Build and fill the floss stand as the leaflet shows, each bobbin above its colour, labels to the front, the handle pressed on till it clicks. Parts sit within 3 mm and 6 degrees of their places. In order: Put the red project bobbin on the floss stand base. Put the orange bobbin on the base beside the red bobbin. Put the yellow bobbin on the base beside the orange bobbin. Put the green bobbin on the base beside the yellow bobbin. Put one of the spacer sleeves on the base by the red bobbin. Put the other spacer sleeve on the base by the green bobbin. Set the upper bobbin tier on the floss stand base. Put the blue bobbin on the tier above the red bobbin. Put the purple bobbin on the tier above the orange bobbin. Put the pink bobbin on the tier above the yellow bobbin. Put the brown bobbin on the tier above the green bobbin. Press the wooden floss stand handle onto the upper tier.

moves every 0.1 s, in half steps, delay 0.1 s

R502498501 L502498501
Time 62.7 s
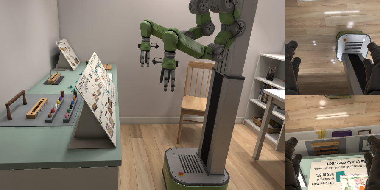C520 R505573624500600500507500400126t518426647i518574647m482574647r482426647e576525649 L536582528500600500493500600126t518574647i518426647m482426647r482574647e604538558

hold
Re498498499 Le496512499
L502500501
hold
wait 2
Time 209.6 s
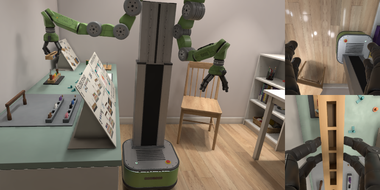C520 R344566629499599512599500514033t518476646i518525646m482525646r482475646e421519620 L612594568500600500401500486126t518574647i518426647m482426647r482574647e578553634

B436500500
B438500499
B441500499
B446500500
B451500500
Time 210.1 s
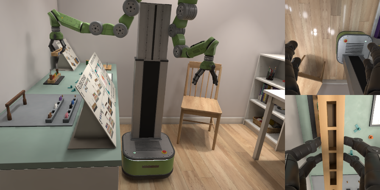C520 R340566662499599512599500514033t518476646i518525646m482525646r482475646e417519652 L608593601500600500401500487126t518574647i518426647m482426647r482574647e574553666

B456500500
B463500500
B471500500
B479500500
B486500500
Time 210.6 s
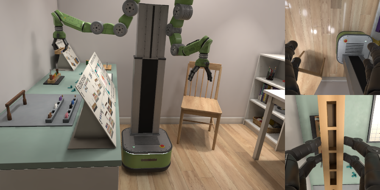C520 R338566680499599512599500514033t518476646i518525646m482525646r482475646e414519671 L605593619500600499401500487126t518574647i518426647m482426647r482574647e571553684

hold
hold
hold
R502490496 B500500500
R500482500
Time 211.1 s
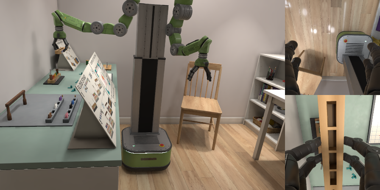C520 R338566680499599512599500514033t518476646i518525646m482525646r482475646e414519672 L605594619500600500401500487126t518574647i518426647m482426647r482574647e571553685

R499482502
R502486501
R503492499
R503496499502500501500i500463482m500462482r500538482
hold
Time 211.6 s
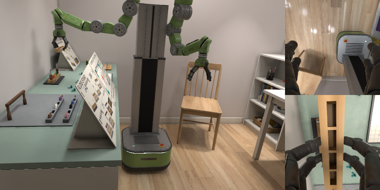C520 R337563681498599512599500514033t518476646i518525646m482525646r482475646e414517672 L605593620500600500401500487126t518574647i518426647m482426647r482574647e571553686

hold
hold
hold
hold
R503498504
hold
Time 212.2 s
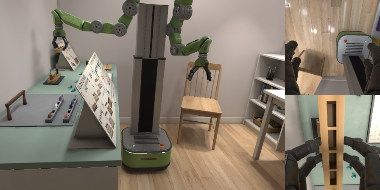C520 R337563681498599513599500514034t518476646i518525646m482525646r482475646e414518672 L605594620500600500401500487126t518574647i518426647m482426647r482574647e571553686

hold
hold
R502500501 L502504501
R502512501e497512501 L502516501e500516500
R502528501e497530501 L502532501e500532500
R503544499e498544499 L502544501e499542502
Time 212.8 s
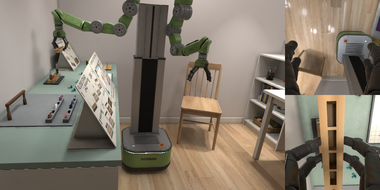C520 R337566681498599513599500514034t518476646i518525646m482525646r482476646e414521672 L605596620500600500401500487126t518574647i518426647m482426647r482574647e571556686

R502548501e498546499 L502550501e499546502
R502550501e500548500 L503552499e499548502
R502546501e498546499 L503550499e500546500
R503540499e498544499 L502544501e500544500
R504540500e498544499 L502542501e499544502
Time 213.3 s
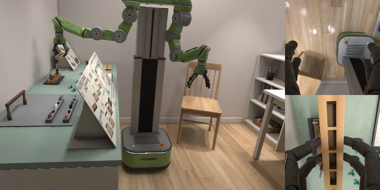C520 R337579681498599513599500514034t518476646i518525646m482525646r482475646e414534672 L605609620500600500401500487126t518574647i518426647m482426647r482574647e571569686

R504536502e497540501 L502538501e500542500
R502524501e496532500 L502528501e501536498
hold
R502498501
hold
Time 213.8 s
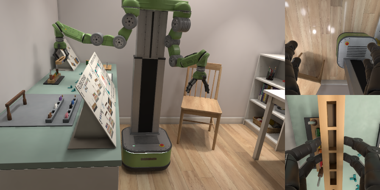C520 R337586681498599513599500514034t518476646i518525646m482525646r482475646e414540672 L605616620500600500401500487126t518574647i518426647m482426647r482574647e571575685

hold
hold
R495502491
R486504482
R478508472
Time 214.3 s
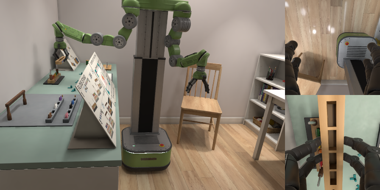C520 R336586680498599513599500514034t518476646i518525646m482525646r482476646e412540671 L605616620500600500401500487126t518574647i518426647m482426647r482574647e571575685

R473510465500498500500
R472512462
R472512462499498502500
R476510466
R481508475
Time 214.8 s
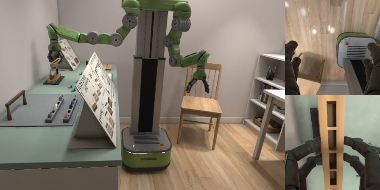C520 R329590670499599513599499515034t518476646i518525646m482525646r482476646e405537666 L605616620500600500401500487126t518574647i518426647m482426647r482574647e571575685

R488506483
R494506490
R497504496499498502500
R500504500
R502506501
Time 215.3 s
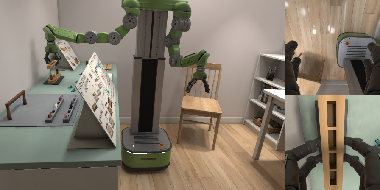C520 R326592667498599512599500516034t518476646i518525646m482525646r482476646e403537665 L605616620500600500401500487126t518574647i518426647m482426647r482574647e571575685

R504508502
R504508502
R504508502
hold
hold
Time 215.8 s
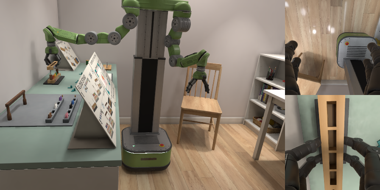C520 R326595667498599512599500516034t518476646i518525646m482525646r482475646e404538665 L605616620500600500401500487126t518574647i518426647m482426647r482574647e571575685

hold
R502504501
R502514501
R502524501
R502528501
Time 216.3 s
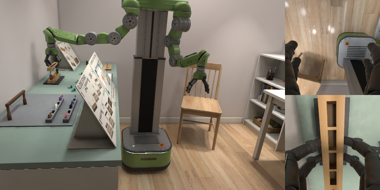C520 R326598667498599512599500516034t518476646i518525646m482525646r482475646e404540665 L605616620500600500401500487126t518574647i518426647m482426647r482574647e571575685

R502528501
R502526501
R502518501
R502508501
hold
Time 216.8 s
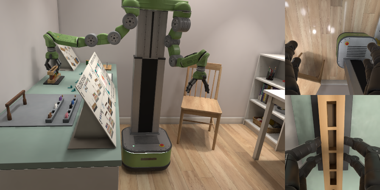C520 R325604667498599512599500516033t518476646i518525646m482525646r482476646e404542665 L605616620500600500401500487126t518574647i518426647m482426647r482574647e571575685

R504500502
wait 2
Rt500514495i500480493m500480493r500520493
Rt500499500i500499500m500499500r500501500
Ri500501500m500501500r500499500
Rt500499500i500501500m500501500r500499500
Rt500499500i500502500m500502500r500499500
Rt500498500i500502500m500502500r500498500
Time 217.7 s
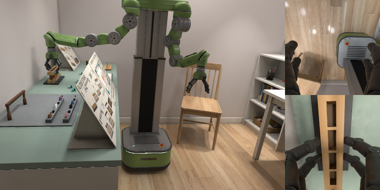C520 R326604667498599512599500516038t518473646i518527646m482527646r482473646e404542665 L605616620500600500401500487126t518574647i518426647m482426647r482574647e571575685

Rt500493500i500506500m500507500r500493500
hold
hold
Rt500498501
Ri500501501
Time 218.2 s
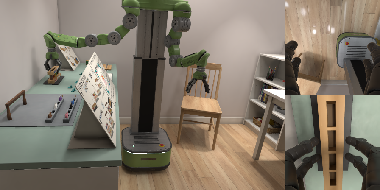C520 R326605667498599512599500516051t518466646i518533646m482534646r482466646e404542665 L605616620500600500401500487126t518574647i518426647m482426647r482574647e571575685

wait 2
R502496501 L502498501
R502484501e498486499 L502486501e499486502
R502470501e498470499 L502472501e499470502
R502456501e500456500 L502458501e500458500
R504448502e500450500 L502450501e500450500
